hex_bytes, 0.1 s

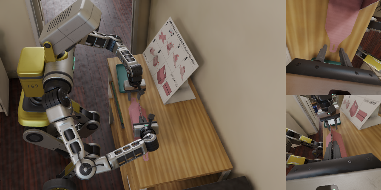R 74 1211 888, -16 41 90, 98 -1 18, 4. L 35 1294 1089, 0 100 -1, -98 0 -18, 40. Base. Camera 1316, 5 76 65, 100 -6 0

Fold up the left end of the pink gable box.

800800800800800800F1E7FB7FA82A800800800A31800800800
